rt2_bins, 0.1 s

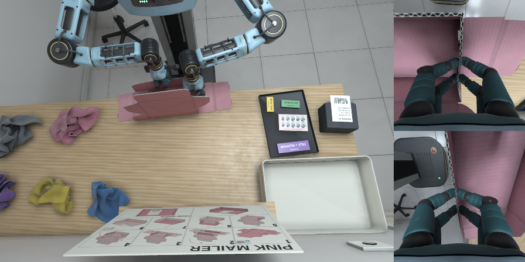R 323 -31 862, 5 0 -100, 100 -4 5, 0, tips 18 -11 130, 19 1 126, -19 5 127, -19 -8 129. L 393 112 855, 12 1 -99, -4 100 0, 0, tips 19 8 131, 19 -5 125, -19 -7 131, -19 5 129. Base. Camera 830 186 1793, -27 -7 -96, 3 100 -9

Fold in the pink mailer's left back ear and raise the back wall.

0 127 129 128 128 128 128 254 128 128 128 128 128 128 128 128 128 128 128 128 128 128 128 129 129 126 255 128 127 125 128 128 128 128 128 128 128 128 128 128 128 128
